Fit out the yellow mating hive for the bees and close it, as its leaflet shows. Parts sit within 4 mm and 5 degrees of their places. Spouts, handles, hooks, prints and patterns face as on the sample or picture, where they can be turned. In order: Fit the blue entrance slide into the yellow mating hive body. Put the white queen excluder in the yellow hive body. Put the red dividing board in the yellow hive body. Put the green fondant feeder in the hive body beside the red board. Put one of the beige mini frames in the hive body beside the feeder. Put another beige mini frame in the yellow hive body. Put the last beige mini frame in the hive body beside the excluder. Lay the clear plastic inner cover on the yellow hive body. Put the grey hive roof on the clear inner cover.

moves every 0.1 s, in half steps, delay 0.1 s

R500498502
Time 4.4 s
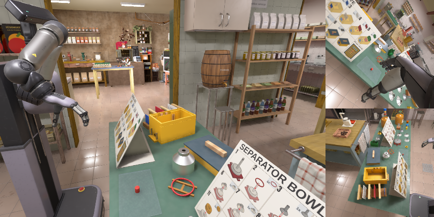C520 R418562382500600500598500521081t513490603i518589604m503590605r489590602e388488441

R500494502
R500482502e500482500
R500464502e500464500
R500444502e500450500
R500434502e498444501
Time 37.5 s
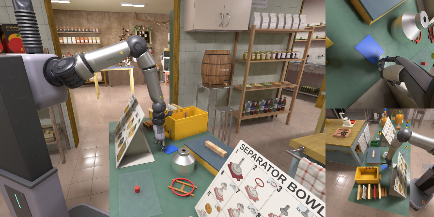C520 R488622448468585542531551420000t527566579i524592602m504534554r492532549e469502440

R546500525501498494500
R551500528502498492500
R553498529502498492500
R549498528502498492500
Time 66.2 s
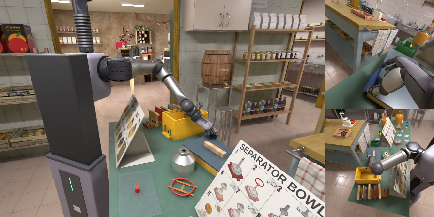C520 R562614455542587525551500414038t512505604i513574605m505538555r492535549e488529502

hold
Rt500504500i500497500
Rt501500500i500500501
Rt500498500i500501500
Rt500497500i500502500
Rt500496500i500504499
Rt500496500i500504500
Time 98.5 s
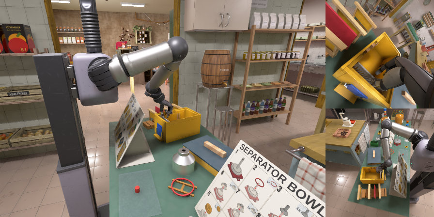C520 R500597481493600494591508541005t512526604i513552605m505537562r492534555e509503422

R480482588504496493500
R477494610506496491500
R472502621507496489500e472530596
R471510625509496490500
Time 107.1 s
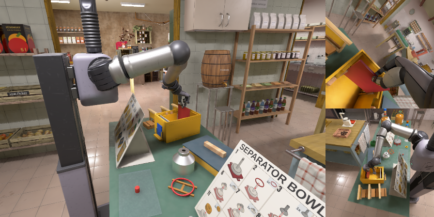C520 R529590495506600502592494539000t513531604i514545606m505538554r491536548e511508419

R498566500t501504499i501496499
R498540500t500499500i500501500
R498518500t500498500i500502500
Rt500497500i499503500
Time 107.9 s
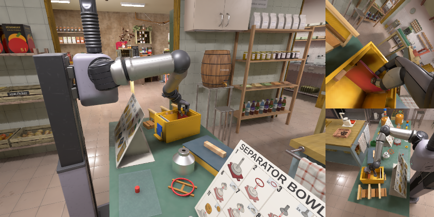C520 R529601495506600502592494539006t513526604i513551606m505538555r491535549e512516423

R498496501m500500503r501499504
R498486500m500500502r501499503
R499472498t500499500m500500502
R502456490500504498500m500500502r500500501
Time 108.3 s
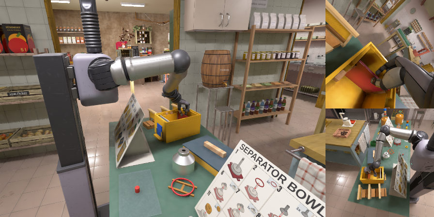C520 R529600495506600502592494539005t513527604i513553605m506537558r492534554e512516423

R510448476500510498500
R525458444498522500500m500500502r500500501
R539476413500534500500e506486440
R550490391500544500500e507494426
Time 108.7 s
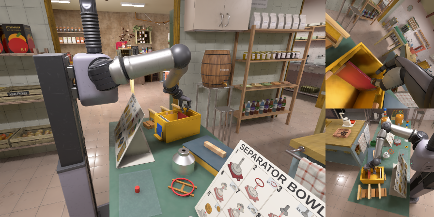C520 R531593490507600501594493533006t513526604i513553605m506537561r492533555e512511419

R555498379500550500500m500500501
R558502376500552500500
R556504373500552500500
R556506373500552500500
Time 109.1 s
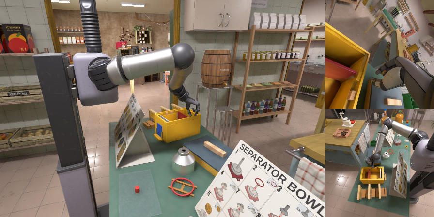C520 R541593471507600500600493506006t513526604i513553605m506537562r492533556e513510407

R556506373500552500500e492506426
R556506375498552500500e492512430
R556506375498552500500
R556506375498552500500
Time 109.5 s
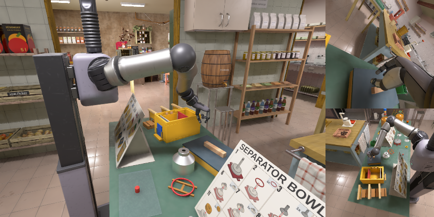C520 R550594450506600498597494477006t513526604i513553605m506537562r492533556e512510395

R558506374500550498500
R556506373500550498500
R556506373500550498500e487516452
R556506373500552500500e487516458
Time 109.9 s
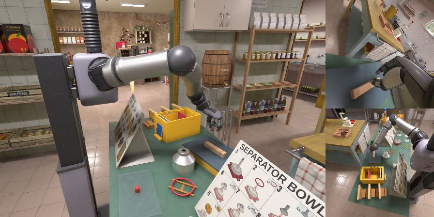C520 R559595429506600497587493451006t513526604i513553605m506537562r492533556e510512385

R556506373500552500500e490520465
R558506376500552500500e492518473
R558506376498552500500e494522480
R558506376498552500500
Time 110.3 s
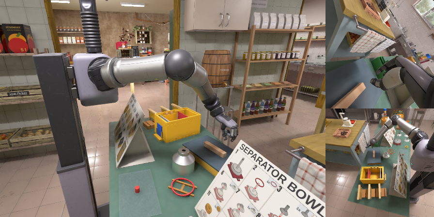C520 R569597409504600496569494428006t513526604i513553605m506537562r492533556e508515379

R556506373498552500500
R556504373500550498500
R555504379500548498500
R547504396500542498500
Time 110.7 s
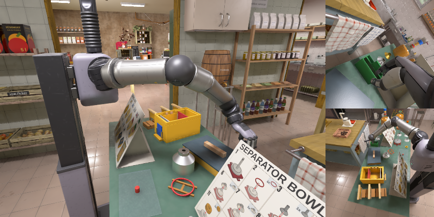C520 R578598388503600494546494411006t513526604i513553605m506537562r492533556e508518378

R537504418500534498500
R522500450499522498500
R510498474
hold
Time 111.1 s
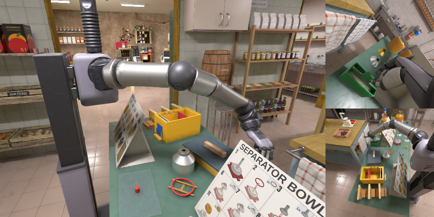C520 R584599376502600494529494405006t513526604i513553605m506537562r492533556e510523382

hold
R498498501500500500500
R498498501
hold
R498506501
R500518502
R500528502500500502500t500504500i500496500
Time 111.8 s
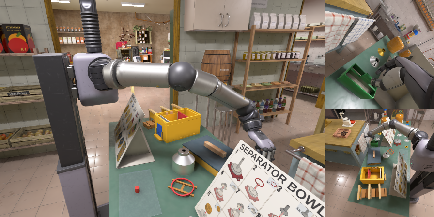C520 R584599375502600494528494404006t513526604i513553605m506537562r492533556e510524383

R498534501
R498528500t500504500i500496500
Rt500504500i500496500
Rt500504500i501496500
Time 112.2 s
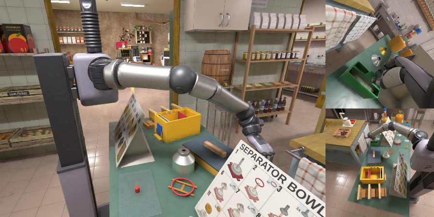C520 R584604375501600494528494404001t513529604i513549605m506537562r492533556e511527385

Rt500499500i501495500
Rt500502499i500498499
Rt501507498i501495498m500500499r500501498
R498494501t501509497i501494497m500500497r500500497
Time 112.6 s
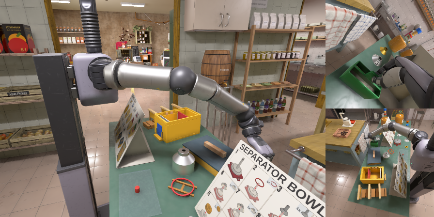C520 R585605375501600494529494404000t513530604i514546606m506537562r492533556e511527385

R495474505e494486482
R492450515500496500500m500500497r500500498
R482426541500484498500t500506498i501493498m500500497r500500498
R470414569500472498500r500500498
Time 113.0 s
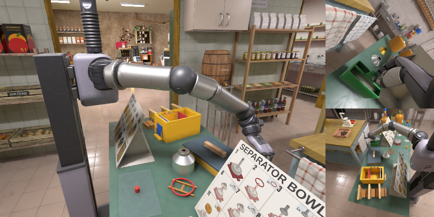C520 R584603375501600494529494404000t513532604i514547605m506537559r492534553e510526384

R457418597500462500500
R451428614500456500500m500500497r500500498e477448466
R449440622500452500500
R448448626500450500500
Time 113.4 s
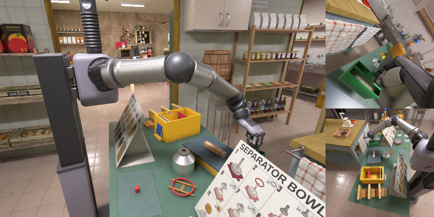C520 R579590388503600494546494411000t513532604i514546605m506537556r492534550e507515378

R448454627502450500500t501507498m500501499r500501499
R445458629502450500500
R445462629500450500500e501476515
R445464629500450500500r499501499
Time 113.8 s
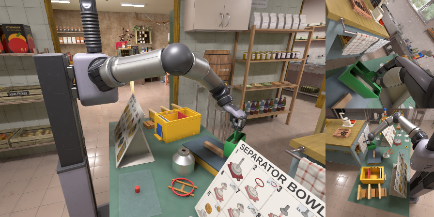C520 R571583409504600496568494427000t513532604i514546605m506538554r492535549e506510377

R445464629500450500500
R445464629500450500500
R445464629500448500500e507476539
R445464629500448500500e508478543
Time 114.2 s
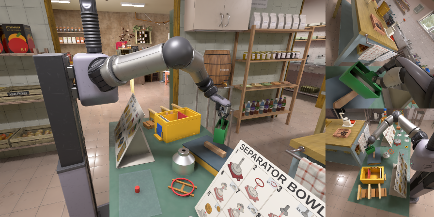C520 R563577429506600497586493449000t513532604i514546605m506538554r491535548e506506381

R446464627501450502500e508480545
R446464627502450500500e507478551
R446466627500450500500e506478555
R445468629500448500500e506480561
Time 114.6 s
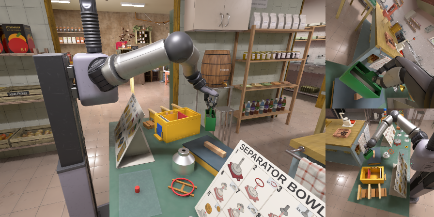C520 R555572450506600499597494475000t513532604i514546605m506538554r491536548e508502389

R445476629500450500500e507486565
R445486629500450500500e507492567
R446494627500450500500
R446496627502450500500
